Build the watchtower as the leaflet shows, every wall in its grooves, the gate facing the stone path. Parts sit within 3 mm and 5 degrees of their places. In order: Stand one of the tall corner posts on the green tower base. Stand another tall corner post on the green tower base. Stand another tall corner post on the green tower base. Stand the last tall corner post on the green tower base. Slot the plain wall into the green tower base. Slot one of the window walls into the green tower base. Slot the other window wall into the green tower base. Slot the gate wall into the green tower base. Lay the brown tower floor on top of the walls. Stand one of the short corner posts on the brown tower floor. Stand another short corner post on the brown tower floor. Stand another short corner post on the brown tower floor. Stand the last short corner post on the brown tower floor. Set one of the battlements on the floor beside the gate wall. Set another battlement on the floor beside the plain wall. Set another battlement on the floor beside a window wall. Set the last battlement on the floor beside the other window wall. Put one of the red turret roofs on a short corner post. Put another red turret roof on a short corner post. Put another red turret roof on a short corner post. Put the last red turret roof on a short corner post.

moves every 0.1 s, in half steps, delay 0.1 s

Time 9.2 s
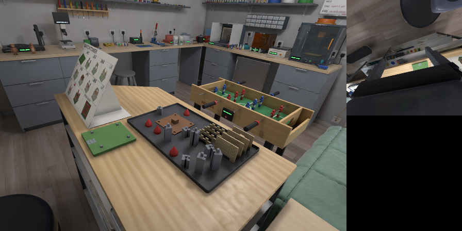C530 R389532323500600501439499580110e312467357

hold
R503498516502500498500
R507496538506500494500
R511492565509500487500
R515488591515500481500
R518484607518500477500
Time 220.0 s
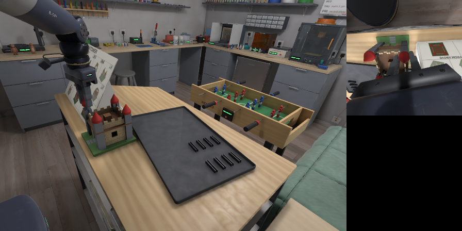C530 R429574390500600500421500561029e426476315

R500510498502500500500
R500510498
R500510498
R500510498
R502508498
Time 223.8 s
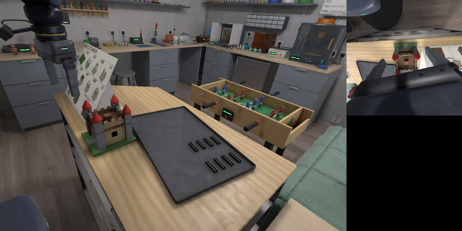C530 R426553370500600500421500561110e425468289

hold
hold
hold
hold
hold
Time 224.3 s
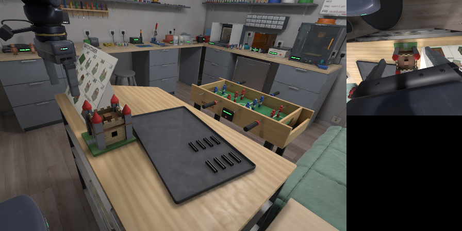C530 R426553370500600500421500561110e425468289

done
